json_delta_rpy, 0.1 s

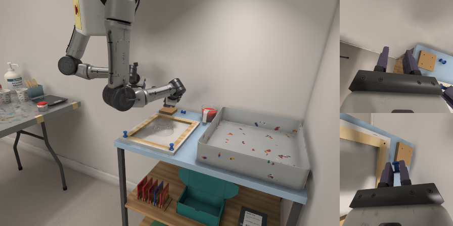R 330 -11 99, 6 70 -71, 34 66 67, 17. L 242 187 154, 53 58 -62, 74 -67 0, 36. Base. Camera -182 -1059 518, 42 83 -38, 90 -44 3

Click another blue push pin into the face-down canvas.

{"right": {"position": {"x": -5.5, "y": 5.8, "z": 0.3}, "rotation": {"roll": -3.3, "pitch": -7.1, "yaw": 5.2}, "grip": 0.00}}
